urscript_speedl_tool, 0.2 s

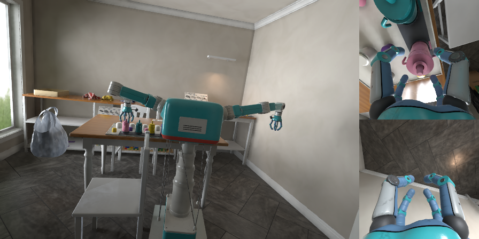R 921 316 1715, -1 100 -1, 31 1 95, 31, tips 0 -22 123, 22 0 123, 0 22 123, -22 0 123. L -428 381 1661, 0 100 1, 57 1 -82, 78, tips 0 46 123, 46 0 123, 0 -45 123, -46 0 123. Base. Camera 509, 2 19 98, 99 -12 0

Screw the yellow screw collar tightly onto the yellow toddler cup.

speedl(in_tool([0.000, 0.000, 0.000, 0.00, 0.00, 0.00]), a=5) # right
rq_move(192) # right
set_thumb([0.000, 0.000, 0.000]) # right
set_index([0.000, 0.000, 0.000]) # right
set_middle([0.000, 0.000, 0.000]) # right
set_ring([0.000, 0.000, 0.000]) # right
speedl(in_tool([0.113, 0.007, -0.166, 0.01, 0.00, -0.80]), a=5) # left
rq_move(17) # left
set_thumb([0.000, 0.079, 0.003]) # left
set_index([0.082, 0.000, 0.001]) # left
set_middle([0.000, -0.082, 0.001]) # left
set_ring([-0.082, 0.000, 0.001]) # left
set_base([0.000, 0.000, 0.00])
